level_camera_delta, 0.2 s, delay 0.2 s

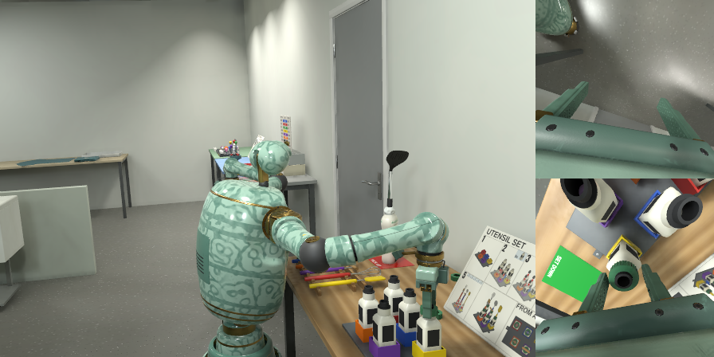R 389 551 1173, 1 100 0, 47 0 89, 53. L -199 537 2409, 0 100 0, -35 0 94, 110. Base. Camera 1502, -1 16 99, 100 5 0

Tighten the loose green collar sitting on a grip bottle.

R500500500500454500500 L500500500 B500500500
